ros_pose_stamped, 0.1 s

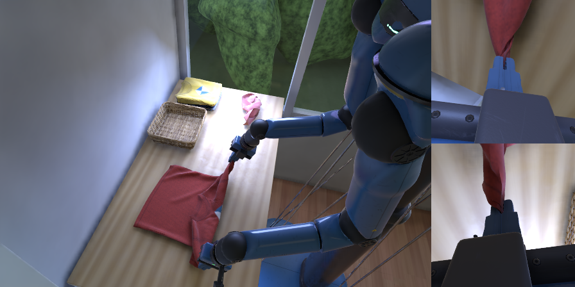R 387 -155 71, 39 3 -92, 92 5 39, 4. L 363 294 72, 40 2 -92, -92 -5 -40, 2. Base. Camera 256 602 1036, 18 -64 -75, -95 -30 3
right_pose: {position: {x: 0.3874, y: -0.1547, z: 0.0714}, orientation: {x: 0.672, y: 0.712, z: 0.149, w: 0.135}}
right_gripper: {position: 0.0036}
left_pose: {position: {x: 0.3632, y: 0.2943, z: 0.0716}, orientation: {x: -0.712, y: 0.673, z: -0.141, w: 0.146}}
left_gripper: {position: 0.0024}
base: {forward: 0.0000, left: 0.0000, turn_left: 0.000}

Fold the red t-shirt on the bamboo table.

right_pose: {position: {x: 0.3682, y: -0.1554, z: 0.0586}, orientation: {x: 0.673, y: 0.714, z: 0.142, w: 0.130}}
right_gripper: {position: 0.0004}
left_pose: {position: {x: 0.3447, y: 0.2931, z: 0.0590}, orientation: {x: -0.712, y: 0.674, z: -0.134, w: 0.141}}
left_gripper: {position: 0.0016}
base: {forward: 0.0001, left: -0.0002, turn_left: 0.000}
